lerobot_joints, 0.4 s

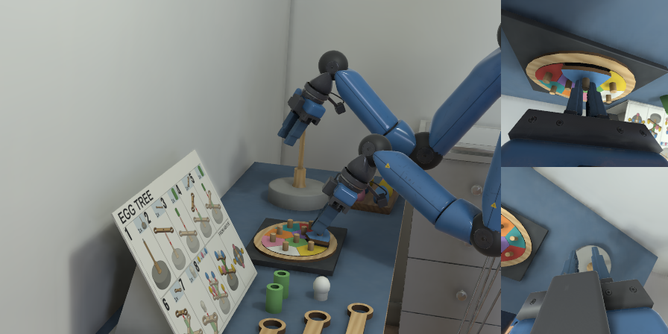R joints -4 26 109 0 -107 -39, 628 -178 204, 47 4 -88, 61 -73 30, 28. L joints -29 1 116 -17 -91 32, 491 68 61, 50 7 -86, -14 99 0, 13. Torso joints 606. Base. Camera 264 1714 686, 23 -93 -28, -97 -25 5
{"right_j1.pos": -3.9, "right_j2.pos": 26.4, "right_j3.pos": 109.0, "right_j4.pos": 0.3, "right_j5.pos": -107.3, "right_j6.pos": -39.3, "right_grip.pos": 30, "left_j1.pos": -28.6, "left_j2.pos": 0.6, "left_j3.pos": 115.6, "left_j4.pos": -17.4, "left_j5.pos": -91.2, "left_j6.pos": 32.5, "left_grip.pos": 13, "t1.pos": 605.6, "forward.pos": 0.0, "left.pos": 0.0, "turn_left.pos": 0.0}

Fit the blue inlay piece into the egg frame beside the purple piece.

{"right_j1.pos": -3.9, "right_j2.pos": 26.4, "right_j3.pos": 109.0, "right_j4.pos": 0.3, "right_j5.pos": -107.3, "right_j6.pos": -39.3, "right_grip.pos": 30, "left_j1.pos": -28.6, "left_j2.pos": 0.2, "left_j3.pos": 114.5, "left_j4.pos": -17.4, "left_j5.pos": -89.8, "left_j6.pos": 32.9, "left_grip.pos": 0, "t1.pos": 605.6, "forward.pos": 0.1, "left.pos": -0.1, "turn_left.pos": 0.0}
